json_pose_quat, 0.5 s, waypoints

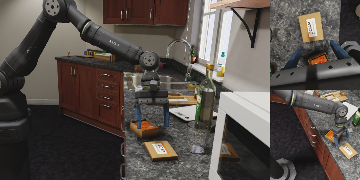R 583 -396 70, 0 -36 -93, -100 -3 2, 93. Camera 324 -1088 387, 25 93 -25, 97 -25 4
{"arm": {"position": [0.583, -0.396, 0.070], "rotation": [0.131, 0.708, -0.682, 0.124], "gripper": 0.093}}

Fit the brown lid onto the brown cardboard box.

{"arm": {"position": [0.587, -0.453, 0.040], "rotation": [0.156, 0.674, -0.707, 0.147]}}
